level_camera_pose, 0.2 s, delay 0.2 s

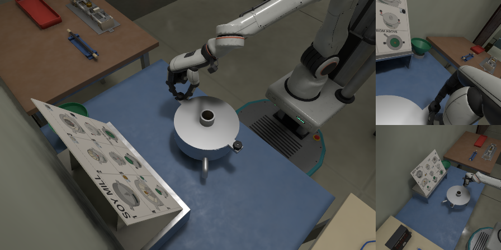R -1 726 639, -6 98 -17, -94 0 35, 12, tips 22 43 176, 22 89 177, 9 64 88, -14 60 80, -31 60 72. Base. Camera 888, 3 83 56, 100 -4 0
R500681410494598483406500535012t500500500i500500500m500500500r500500500l500500500 B500500500

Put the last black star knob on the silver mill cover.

R500682410494598483406500534017t500497500i500504500l501499501
